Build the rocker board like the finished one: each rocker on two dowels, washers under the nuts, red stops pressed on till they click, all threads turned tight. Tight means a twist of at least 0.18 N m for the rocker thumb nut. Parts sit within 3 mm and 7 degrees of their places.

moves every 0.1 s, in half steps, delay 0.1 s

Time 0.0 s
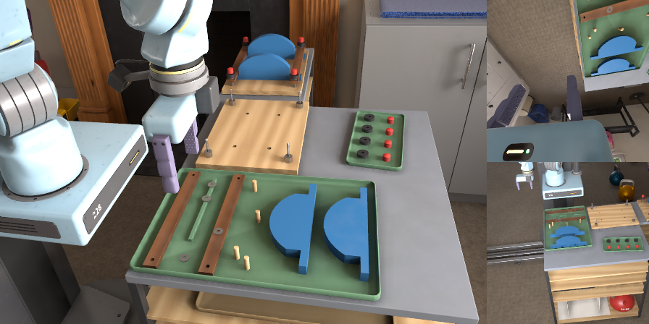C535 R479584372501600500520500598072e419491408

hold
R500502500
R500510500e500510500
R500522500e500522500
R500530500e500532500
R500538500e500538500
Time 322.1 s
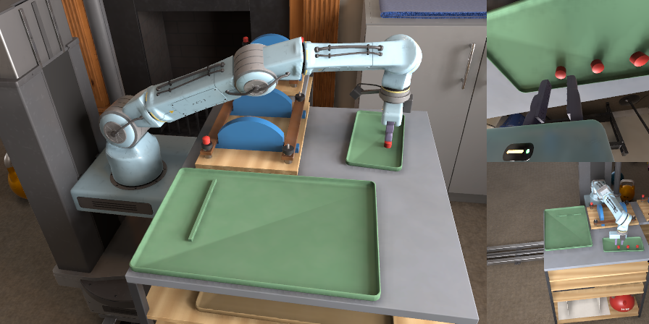C535 R582655490500600499529501596027e501610493

R500512498
R500518500
R500522498
R498524498
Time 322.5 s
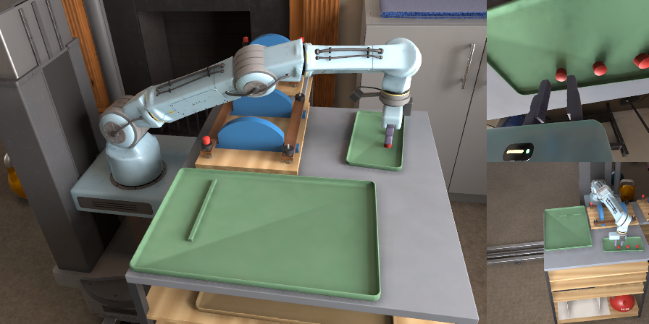C535 R582658490500600499529501596027e500610493

R498516498
R500506498
R500502498
R500502498500500500473
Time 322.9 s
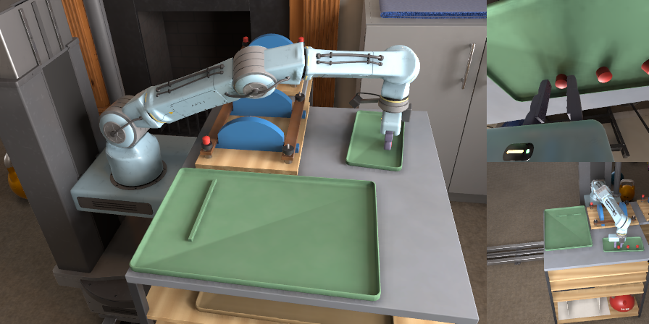C535 R582661490500600499529501596027e500611491

hold
hold
hold
hold
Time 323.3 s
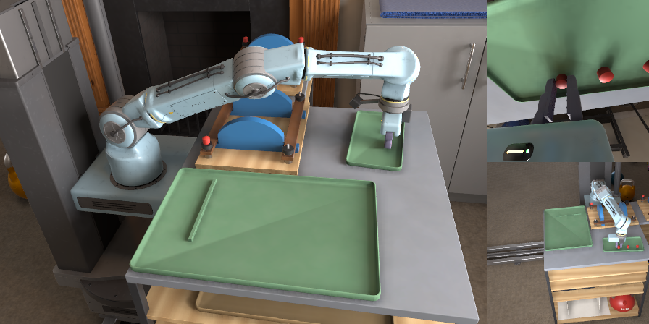C535 R582661489500600499529501596018e500611491

hold
hold
hold
R498482500
R492468499
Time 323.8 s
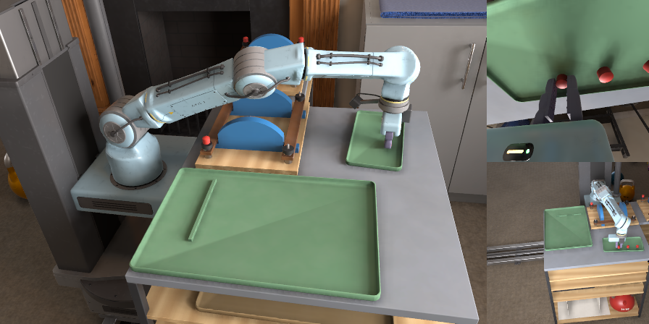C535 R582661489500600499529501596017e500611491

R471466492
R448476484500498500500
R428476480502496500500
R414476478502496500500
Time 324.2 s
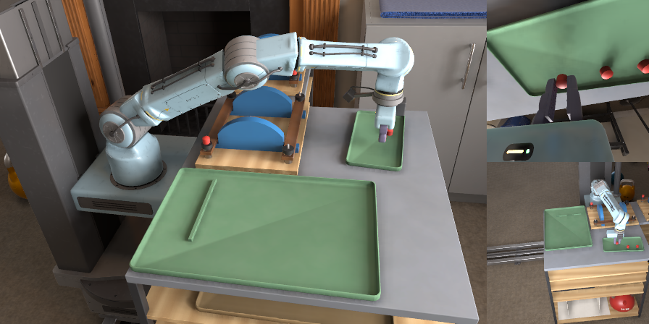C535 R576655488501600499528501596017e494601488

R405474474500494500500e413418457
R399472473e410424463
R401472474500494502500
R399472471500494502500
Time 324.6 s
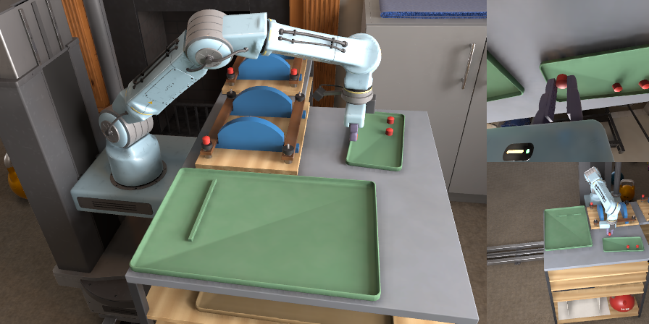C535 R556650482501600499525500597017e475583478

R399472471500494502500
R399472473
R407474475500496500500
R420478478502496500500
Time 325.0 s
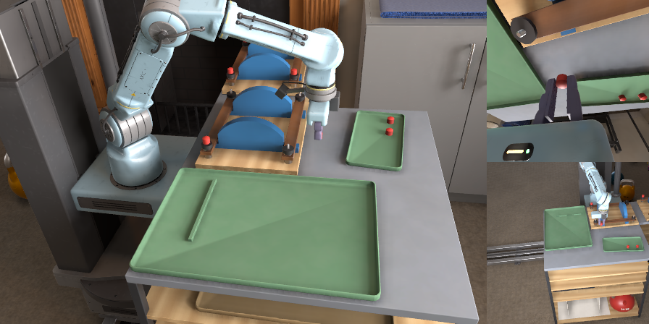C535 R534644476500600499521501598017e455569477

R446492484502496502500
R471508492
R488512496e491500493
R496504499
